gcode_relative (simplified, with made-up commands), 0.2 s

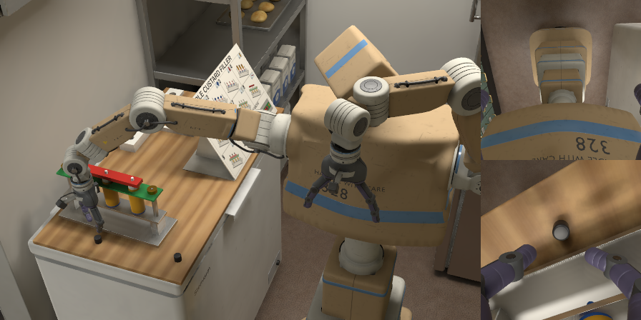R 202 -750 92, -1 0 -100, -51 -86 0, 43, tips 0 -30 146, 0 29 147. L 284 -11 434, 0 0 -100, 0 -100 0, 126, tips 0 75 146, 0 -74 147. Base. Camera 1286 194 1390, -72 -31 -63, -36 93 -5

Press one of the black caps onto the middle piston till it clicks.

T1 G91 G1 X-0.2 Y0.6 Z-10.8 A0.0 B0.0 C0.0 S42.6
